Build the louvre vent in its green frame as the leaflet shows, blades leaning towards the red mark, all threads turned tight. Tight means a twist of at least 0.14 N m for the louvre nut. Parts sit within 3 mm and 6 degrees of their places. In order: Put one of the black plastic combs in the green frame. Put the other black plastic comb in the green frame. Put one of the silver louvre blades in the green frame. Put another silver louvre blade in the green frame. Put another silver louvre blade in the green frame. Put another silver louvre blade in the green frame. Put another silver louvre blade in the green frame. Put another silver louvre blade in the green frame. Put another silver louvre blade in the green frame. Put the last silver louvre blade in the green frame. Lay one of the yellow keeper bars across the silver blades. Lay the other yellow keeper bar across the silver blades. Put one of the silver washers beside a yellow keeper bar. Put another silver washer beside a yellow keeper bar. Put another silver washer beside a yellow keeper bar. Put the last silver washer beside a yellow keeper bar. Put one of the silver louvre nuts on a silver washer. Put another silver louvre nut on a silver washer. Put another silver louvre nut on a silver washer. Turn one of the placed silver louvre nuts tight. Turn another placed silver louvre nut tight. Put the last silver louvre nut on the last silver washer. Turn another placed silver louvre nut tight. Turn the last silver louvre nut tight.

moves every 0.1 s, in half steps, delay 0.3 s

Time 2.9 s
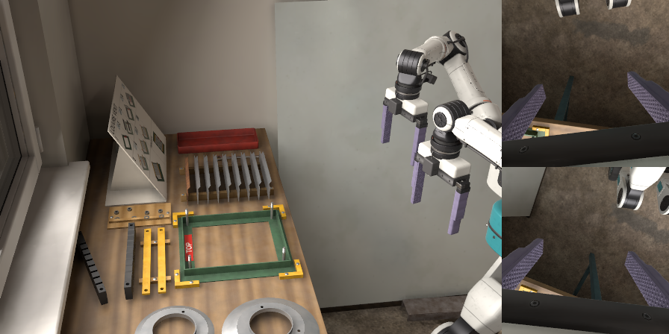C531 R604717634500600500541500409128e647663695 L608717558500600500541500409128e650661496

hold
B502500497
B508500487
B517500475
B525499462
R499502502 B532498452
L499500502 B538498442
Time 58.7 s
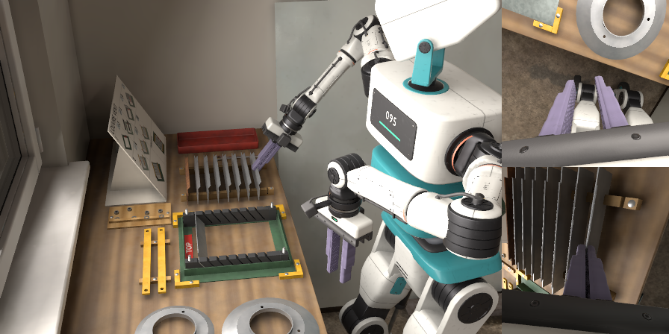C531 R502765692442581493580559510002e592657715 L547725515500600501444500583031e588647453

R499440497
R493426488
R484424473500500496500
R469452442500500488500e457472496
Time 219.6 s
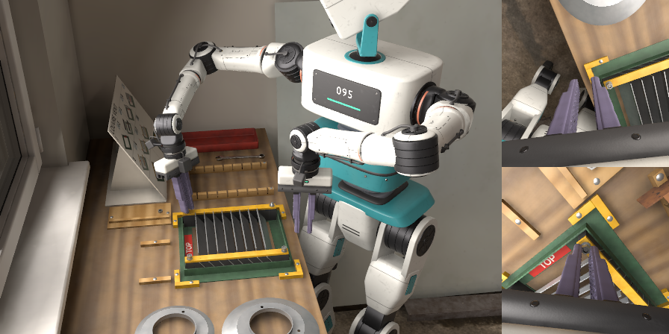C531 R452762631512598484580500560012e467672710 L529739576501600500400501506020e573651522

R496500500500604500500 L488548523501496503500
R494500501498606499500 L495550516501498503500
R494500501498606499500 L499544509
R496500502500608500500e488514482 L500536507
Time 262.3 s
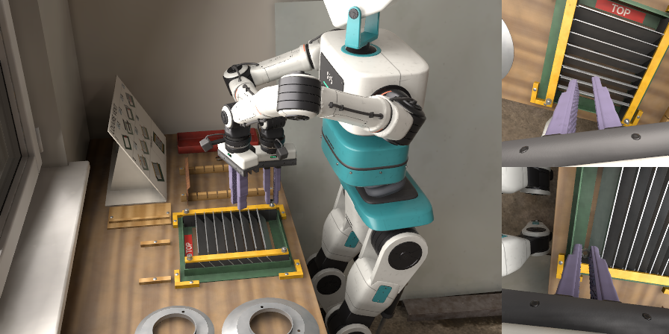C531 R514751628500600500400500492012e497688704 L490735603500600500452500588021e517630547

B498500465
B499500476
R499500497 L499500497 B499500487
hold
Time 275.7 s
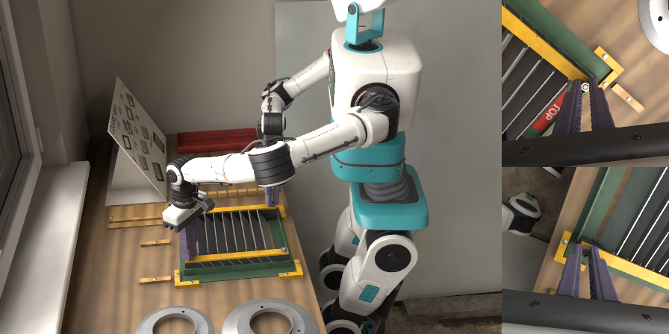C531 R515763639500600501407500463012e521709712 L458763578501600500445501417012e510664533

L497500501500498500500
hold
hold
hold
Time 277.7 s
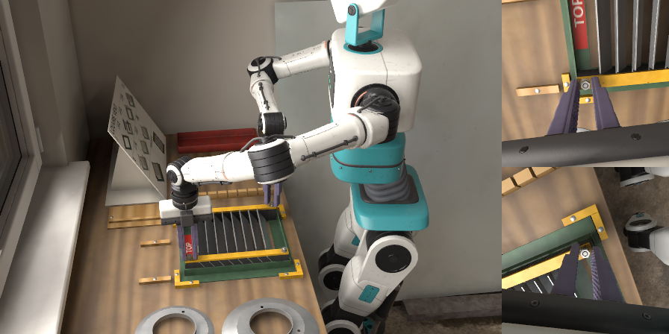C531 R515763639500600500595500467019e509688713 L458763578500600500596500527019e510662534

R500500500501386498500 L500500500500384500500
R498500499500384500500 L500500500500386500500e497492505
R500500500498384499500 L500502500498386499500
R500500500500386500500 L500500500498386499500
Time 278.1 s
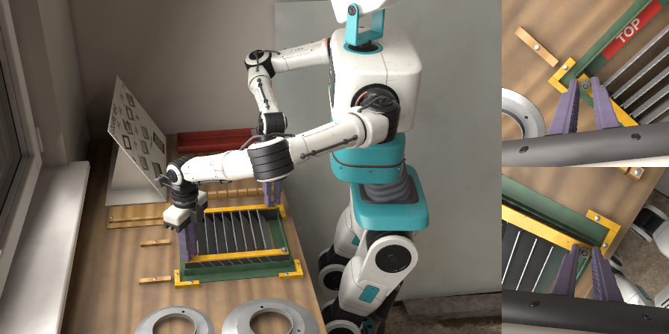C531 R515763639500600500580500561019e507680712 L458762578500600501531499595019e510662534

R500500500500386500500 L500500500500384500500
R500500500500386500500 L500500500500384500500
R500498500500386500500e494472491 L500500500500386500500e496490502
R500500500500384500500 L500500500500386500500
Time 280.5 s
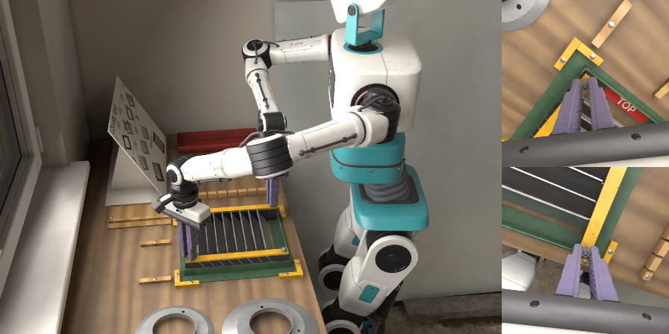C531 R515763639500600500489500599012e505675710 L458763578500600500435500576012e509661535

R500500500500614500500 L501500498500616500500
R500500500500614500500e507522504 L501500498500614500500e501500498
R500500500500616500500 L501500498500614500500
R500500500500616500500 L501500498500616500500
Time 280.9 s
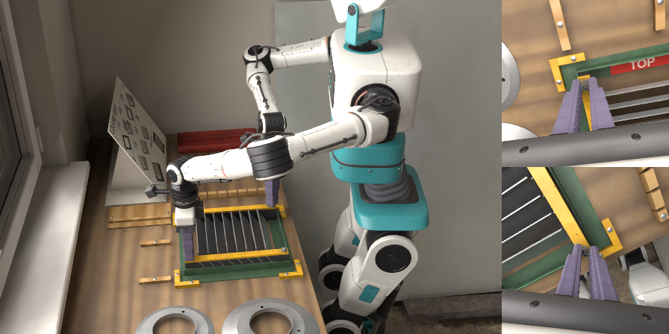C531 R515763639500600500568500573012e507681712 L458763578500600500516500599012e509662534

R500500500500614500500 L501500498500616500500
R502500501500614500500 L501500498500614500500
R502500501500614500500e511526502 L499500497500614500500e501500498
R502500501500614500500 L499500497500616500500
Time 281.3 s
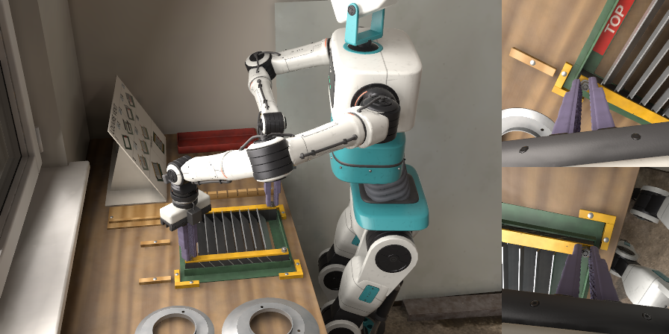C531 R515763639500600500600500494012e509687713 L458763578500600500586500551012e510663534

R502500501500614500500 L499500497500616500500
R502500501500614500500 L499500497500616500500
R502500501500616500500 L499500497500614500500e500498500
R502500501500616500500 L499500497502614501500
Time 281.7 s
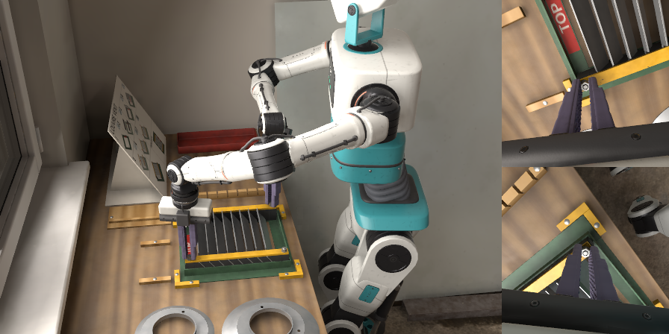C531 R515763639500600500560500420012e512694714 L458763578500600500594500467012e510663534

R502500501500614500500e517532499 L499500497502616501500
R502500501500614500500 L498500499499616502500
R501500498500614500500 L498500499499614502500
R501500498500614500500e523536494 L498500499499614502500e499498502
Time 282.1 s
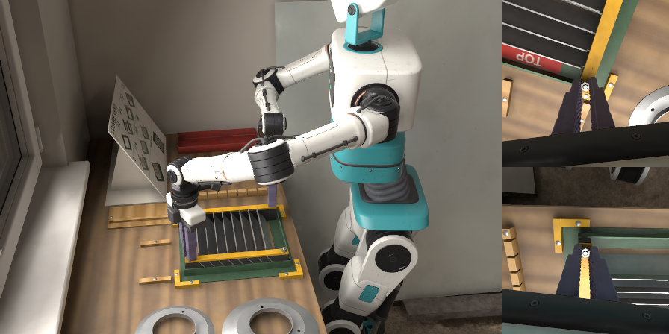C531 R515763639500600500477500403012e516701714 L458763578501600501535501406012e510664533

R501500498498588499500 L498500499499590502500
R501500498498542499500 L498500499500544500500
hold
R501500498500500500500
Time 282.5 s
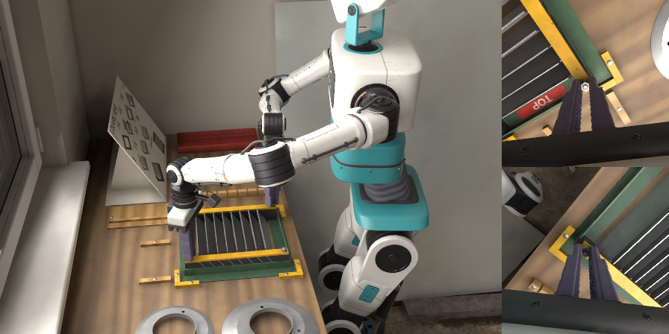C531 R515763639500600501412500452012e521709713 L458763578501600500453501412012e510664534

hold
hold
R500500500500500500510 L498500499499500502510
R500500500500500500507 L498500499499500502507
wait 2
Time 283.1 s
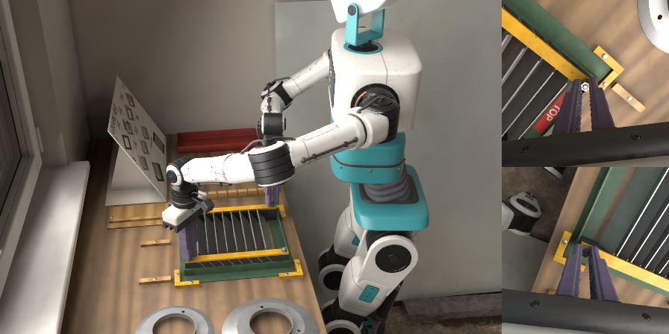C531 R515763639500600501408500461012e521709712 L458763578501600500444501417012e510664534

hold
R500500500
R500500500500474500500 L501500503500474500500
R500500500500428500500 L501500503500428500500
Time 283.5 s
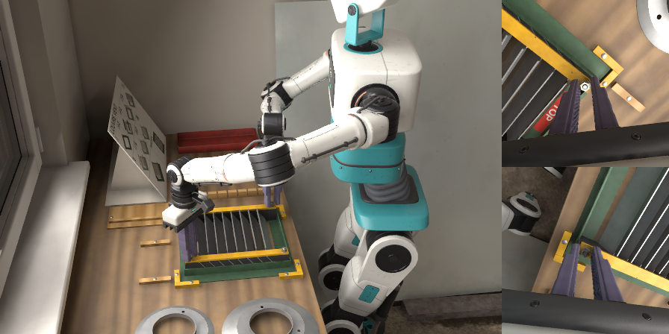C531 R515763639500600501408500461019e521709712 L458763578500600500444500417019e510664534

R500500500500396500500 L500500500500396500500
R500500500500386500500e474458507 L500500500500386500500e500494500
R500500500500384500500 L500500500500384500500
R500498500501386498500 L500500500500384500500
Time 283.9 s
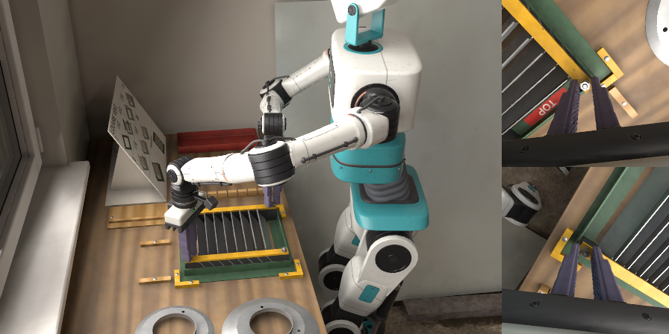C531 R515763639500600500427500431019e518705713 L458763578500600500476500403019e510664534

R500500500501386498500 L503500499501386498500
R500500500500386500500 L501500498500386500500e500492500
R499500502500386500500 L500500500500384500500
R500498500501384498500e482462498 L501500503500384500500
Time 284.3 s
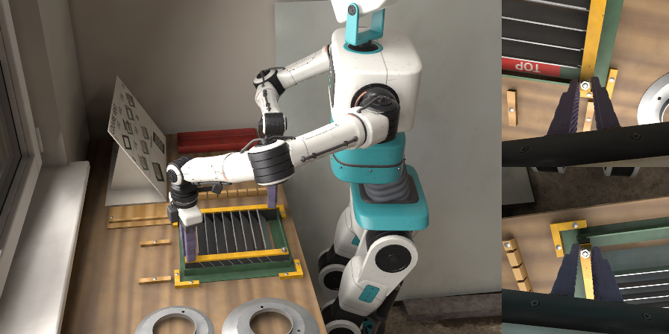C531 R515763639500600500495500400019e514699714 L458763578500600500550500413019e510664534

R500500500501384498500 L500500500500386500500
R500500500500386500500 L498500499500386500500
R500500500500386500500 L500500500500384500500
R500500500500384500500 L500500500500384500500e497492501
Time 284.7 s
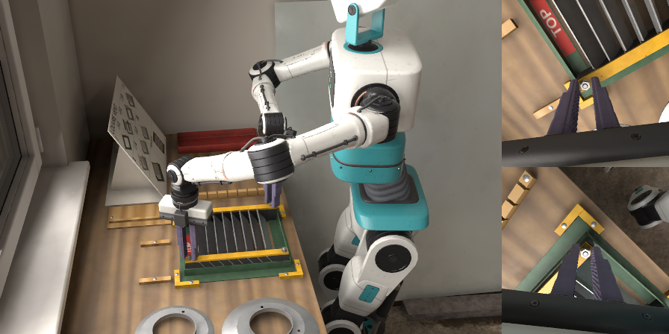C531 R515763639500600500573500432019e511691714 L458763578500600500599500483019e510663534

R500500500501384498500 L500500500500386500500
R500498500500386500500e489466495 L499498502500386500500
R500498500500386500500 L502500501500386500500
R500500500500386500500 L500500500500384500500
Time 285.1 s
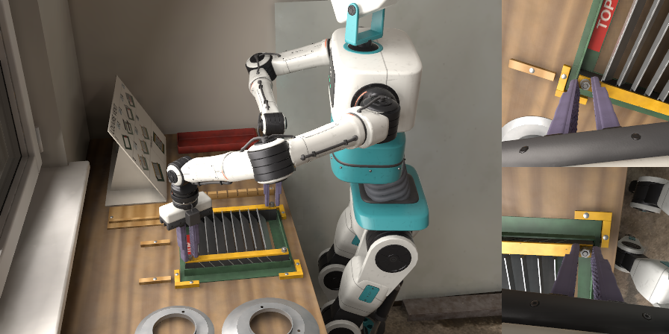C531 R515763639500600500597500523019e508683712 L458763578500600500569500572019e509662534

R500500500501386498500 L501500498498384499500e496494507
R500500500500384500500 L500500500498386499500
R500500500498384499500 L497500501500386500500
R500500500498386499500 L498500499500384500500e498494503
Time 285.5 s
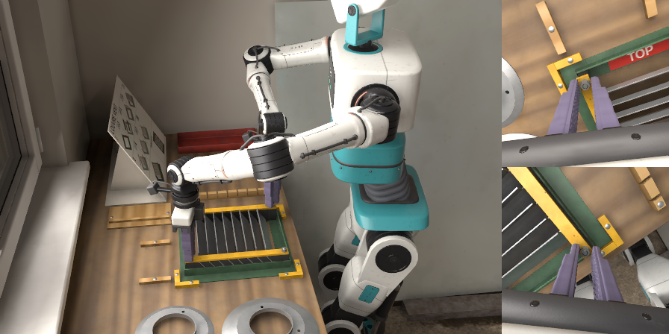C531 R515763639500600501545500589019e506677711 L458763578500600500489500599019e509661535

R500500500500386500500 L501500498500384500500
R501500498500384500500 L502500501500386500500
R500500500500410500500 L502500501500412500500
R497500501500458500500 L500500500500458500500
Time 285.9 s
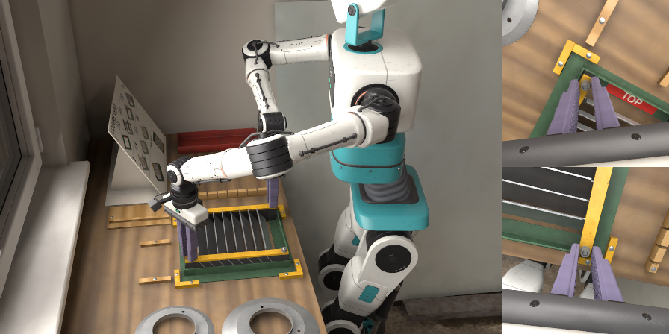C531 R515763639500600500461500592019e505672710 L458763578500600500417500555019e509660535

R500500500
hold
hold
R500500500500500500481 L500500500500500500481
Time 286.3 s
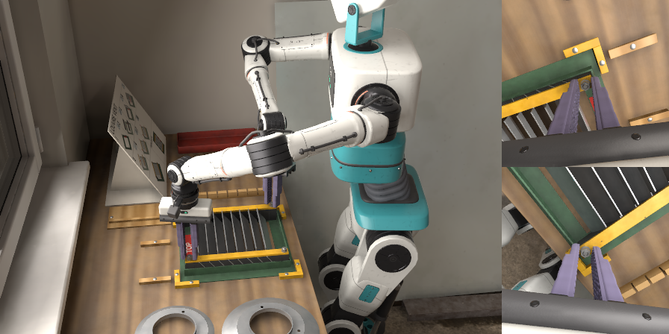C531 R515763639500600500420500560019e505670709 L458763578500600500400500507019e509660535

hold
hold
hold
hold
hold
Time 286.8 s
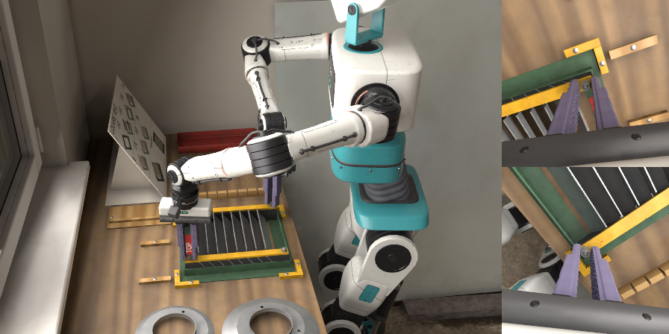C531 R515763639500600500420500560012e504670709 L458763578500600500400500507019e509660535

R502500501500526500500 L500500500500526500500
R502500501500572500500e501508506 L500500500500572500500
R502500501500604500500 L500500500500604500500e499500502
R500500500500614500500 L500500500500614500500
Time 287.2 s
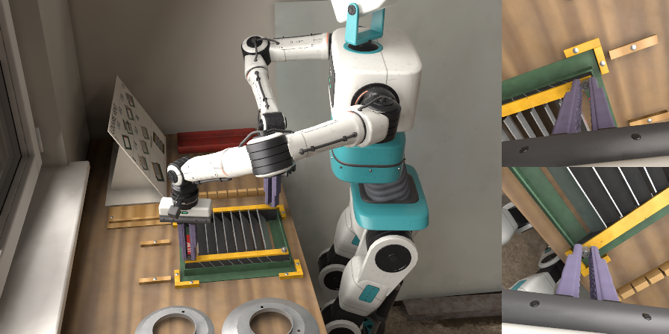C531 R515763639500600500425500566012e505671709 L458763578500600500401500515012e509660535

R500500500500616500500 L500500500500614500500
R500500500500616500500 L500500500500614500500
R500500500500616500500 L500500500500614500500
R500500500500616500500e504518505 L501500498502614501500
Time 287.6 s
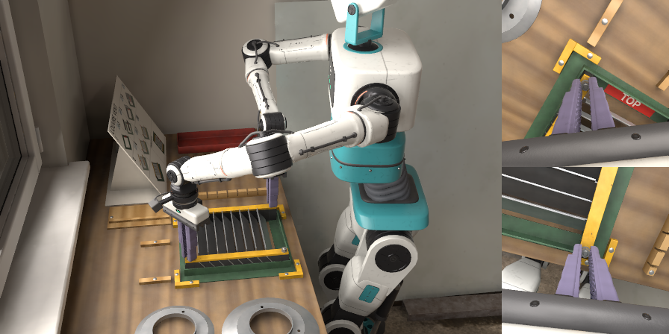C531 R515763639500600500487500599012e505673710 L458763578500600500435500576012e509660535

R500500500500614500500 L501500498502616501500e499502497
R500500500500614500500 L501500498500616500500
R500500500500616500500 L501500498500614500500
R500500500500616500500 L501500498500614500500
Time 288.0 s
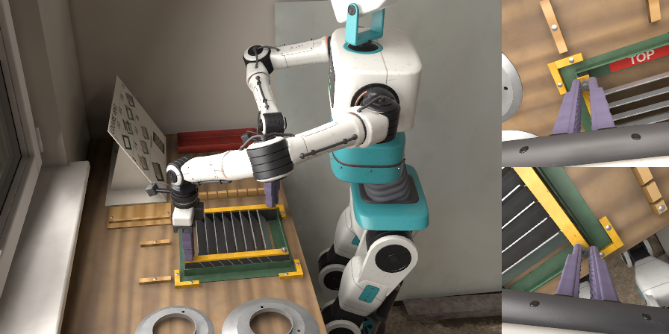C531 R515763639500600500568500573012e506678711 L458763578500600500516500599012e509662534

R500500500500614500500 L501500498500616500500e501500498
R500500500500614500500 L501500498500616500500
R500500500500616500500 L499500497500614500500
R500500500500616500500 L499500497500614500500
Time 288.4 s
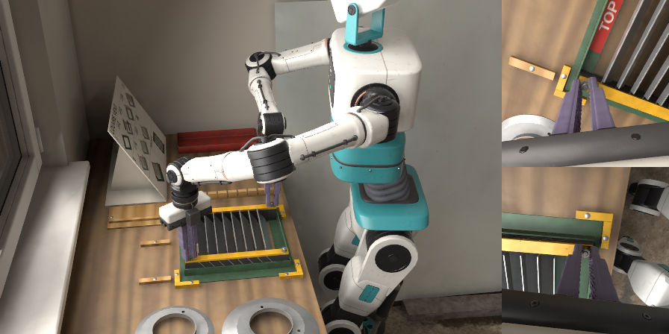C531 R515763639500600500599500484012e509686713 L458763578500600501591499541012e510663534

R500500500500616500500e512528500 L499500497500614500500e500498500
R500500500500614500500 L499500497500614500500
R500500500500614500500 L499500497499616502500
R500500500500616500500 L499500497501616503500
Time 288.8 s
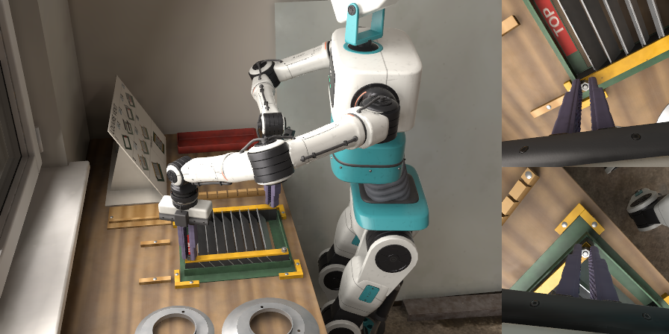C531 R515763639500600500551500414012e512693714 L458763578501600501590500457012e510663534

R500500500500616500500 L499500497502614501500
R500500500500614500500e519532496 L498500499500614500500e499498502
R500500500500614500500 L498500499499616502500
R500500500500616500500 L498500499499616502500
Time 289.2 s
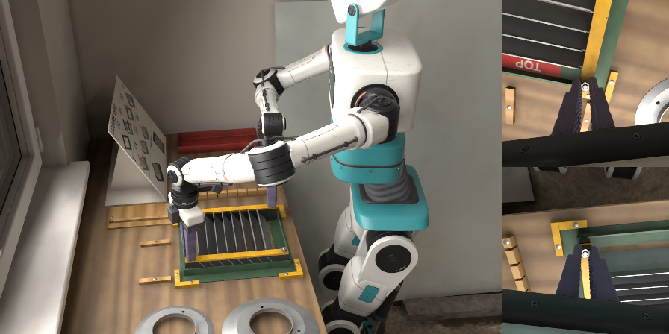C531 R515763639500600500477500403012e515699714 L458763578500600501535501406012e510664533

R500500500500590500500 L498500499499588502500
R500500500500542500500 L498500499500542500500
hold
hold
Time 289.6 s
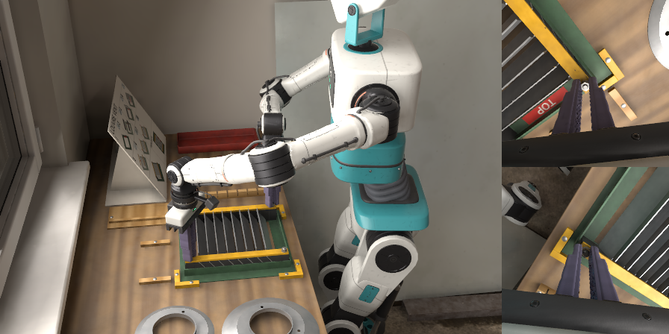C531 R515763639500600500412500453012e520707713 L458763578501600500453501412012e510664533

hold
R500500500500500500510 L498500499499500502510
R500500500500500500507 L498500499499500502507
hold
hold
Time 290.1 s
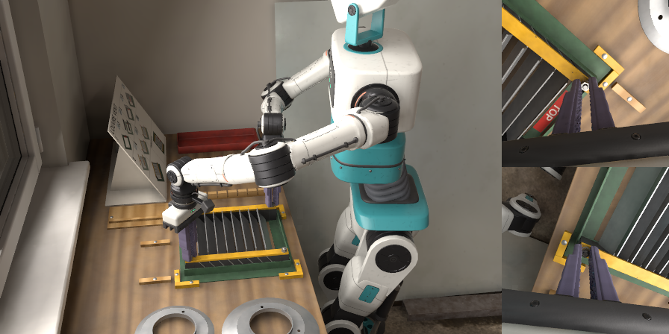C531 R515763639500600500407500462012e521709713 L458763578501600500444501417012e510665533

hold
hold
R500500500500474500500e489486502 L501500503500474500500
R500500500500428500500 L501500503500428500500
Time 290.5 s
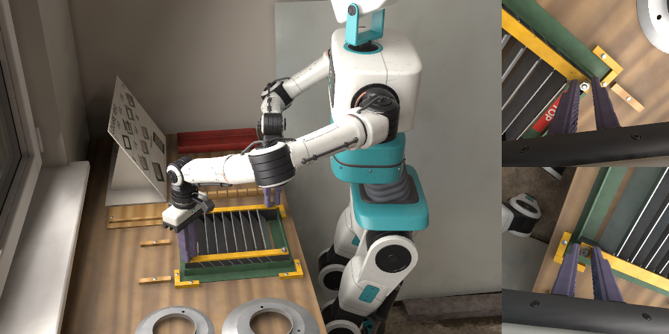C531 R515763639500600500407500462019e521709713 L458763578500600500444500417019e510665533

R500500500500396500500 L500500500501396498500e499494502
R500500500500386500500 L500500500501386498500
R500500500500386500500 L500500500500384500500
R500500500500386500500 L503500499500384500500
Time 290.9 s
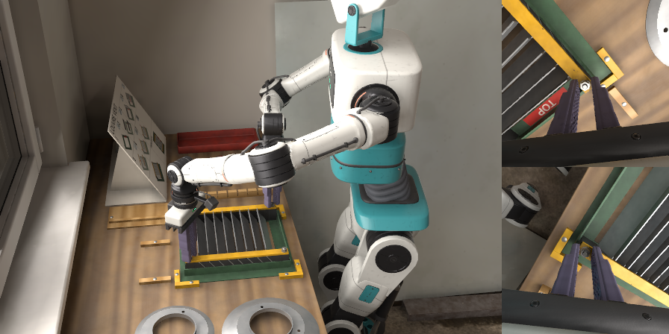C531 R515763639500600500420500440019e519707713 L458763578500600500467500406019e510665533

R500498500500384500500e478460500 L500500500500386500500e499494502
R500498500501384498500 L500500500498386499500
R500500500501386498500 L500500500500384500500
R500500500500386500500 L500500500500384500500
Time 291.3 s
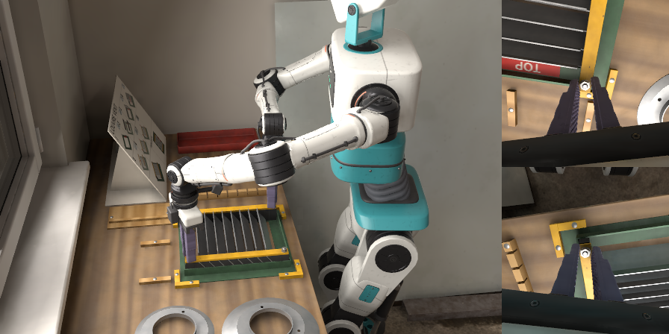C531 R515763639500600500493500400019e515699714 L458763578500600501551500414019e510664533

R500500500500386500500 L500500500500386500500
R500500500500386500500e485464497 L502500501500386500500e498492503
R500500500500384500500 L502500501500386500500
R500498500500384500500 L500500500500386500500
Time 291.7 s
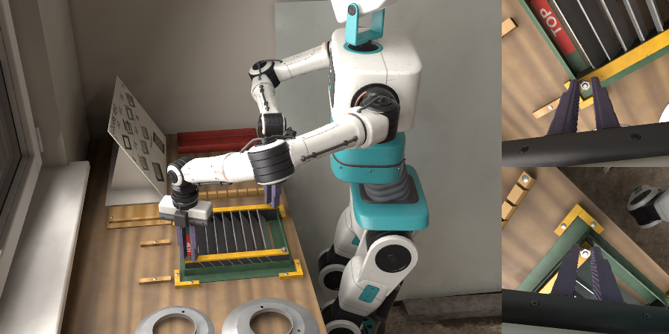C531 R515763639500600500579500439019e510690714 L458763578500600500600500494019e510663534

R500500500501386498500 L498500499500384500500
R500500500500386500500 L498500499500384500500
R500500500500386500500 L500500500500386500500e496494502
R502500501500384500500 L500500500500386500500
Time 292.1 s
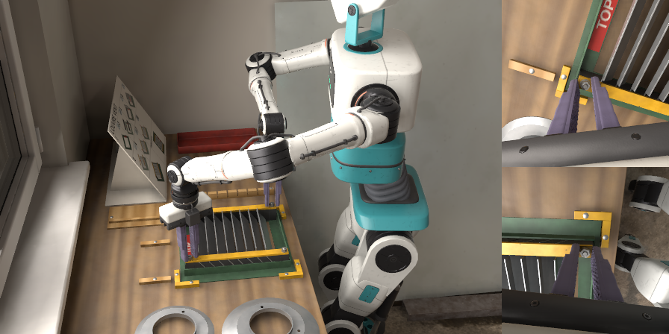C531 R515763639500600500598500522019e507683712 L458763578500600500569500572019e509662534

R500500500500384500500 L500498500500384500500
R500500500500386500500e493470493 L500500500500384500500e500492504
R500500500500386500500 L500500500498386499500
R500498500500386500500 L500500500498386499500
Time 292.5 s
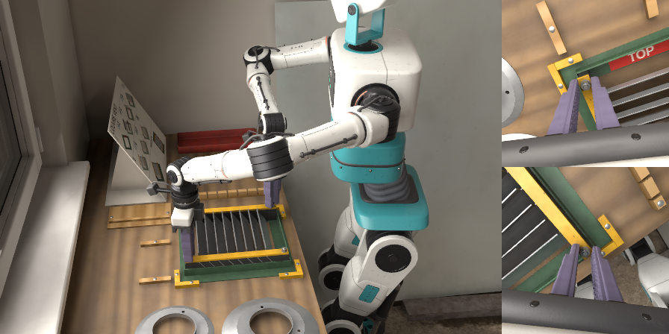C531 R515763639500600500546500589019e506677711 L458763578500600500489500599019e509662534

R498498499501384498500 L500500500500384500500
R500500500501384498500 L500500500500384500500
R500500500498412499500 L500500500500412500500
R500500500498458499500 L500500500500458500500e497494505
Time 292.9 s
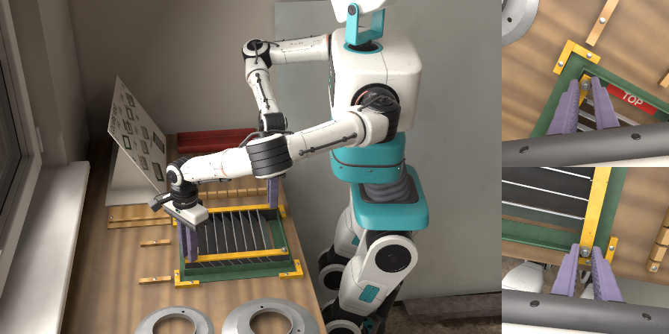C531 R515763639499600500462499592019e505671709 L458763578500600500417500555019e509660535

hold
hold
hold
R500500500500500500481 L500500500500500500481
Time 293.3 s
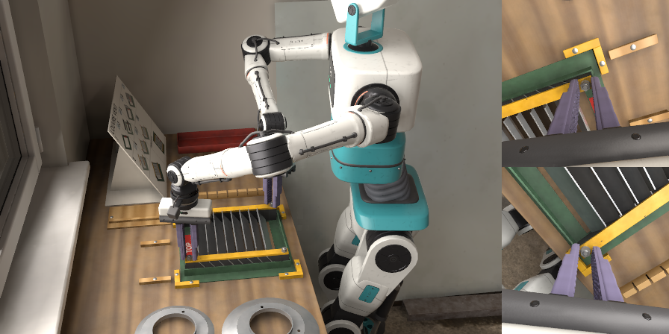C531 R515763639500600500421500561019e504670709 L458763578500600500400500507019e509660535

hold
hold
hold
hold
hold
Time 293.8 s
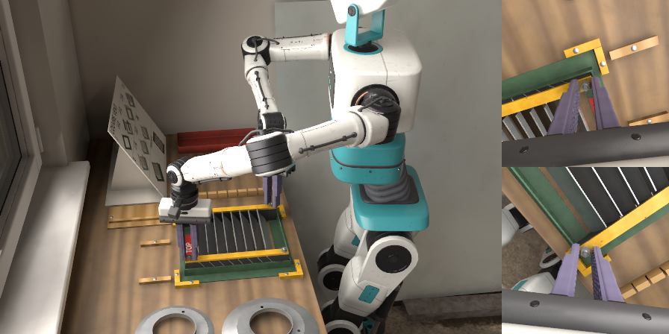C531 R515763639500600500421500561012e504670709 L458763578500600500400500507019e509659535

R500500500500524500500 L500500500500526500500
R500500500500568500500e502508501 L500500500500572500500
R500500500500598500500 L500500500500602500500
R500500500502606501500 L500500500500610500500
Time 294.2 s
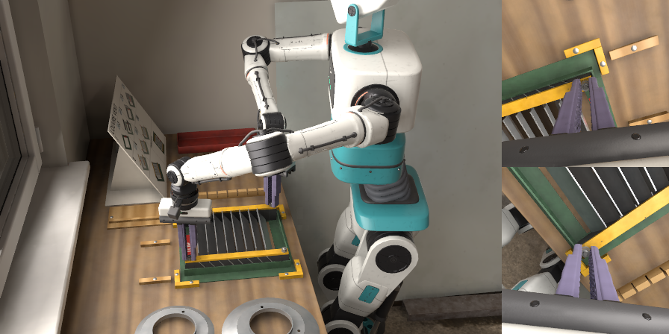C531 R515763639500600500421500561012e504670709 L458763578500600500400500507012e509660535

R500500500502606501500 L502500501502612501500
R500500500500606500500 L502500501502612501500
R500500500500606500500e504516505 L502500501500612500500e501500498
R500500500500606500500 L503500499500612500500
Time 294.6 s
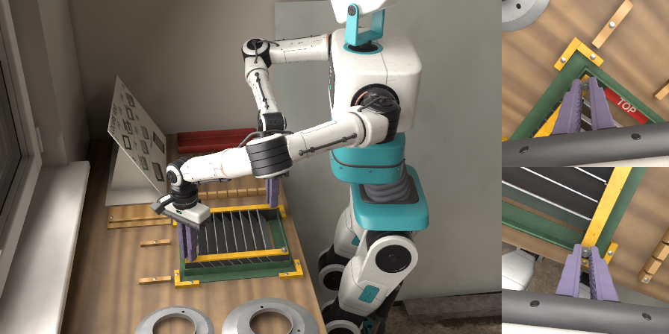C531 R515763639500600500483500599012e505674710 L458763578501600500434500575012e509661535

R500500500500606500500 L503500499500612500500
R500500500500606500500 L501500498500612500500
R500500500500606500500 L501500498500612500500
R500500500500608500500 L501500498500612500500e501498498
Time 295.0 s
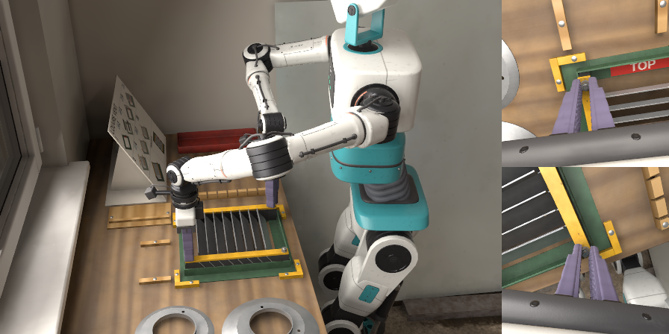C531 R515763639500600500559500580012e506679712 L458763578500600500513500599012e509662535

R500500500500608500500 L501500498500614500500
R500500500500606500500 L501500498500614500500
R500500500500606500500e508524503 L500500496500614500500
R502500501500606500500 L499500497500614500500
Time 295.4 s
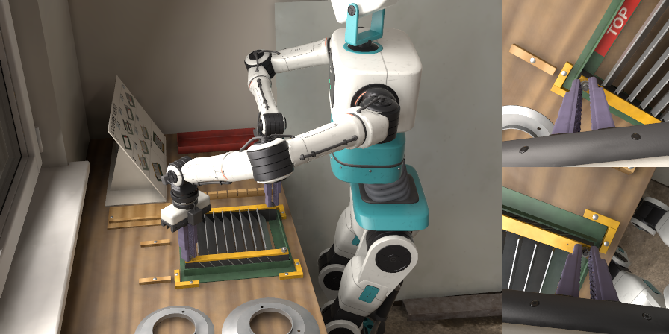C531 R515763639500600500599500512012e508685713 L458763578500600501583500556012e509663534

R502500501500606500500 L500500500500604500500
R502500501500606500500 L499500502500588500500e499498502
R500500500500598500500 L500500500500576500500
R500500500501584498500e509518501 L500500500500570500500
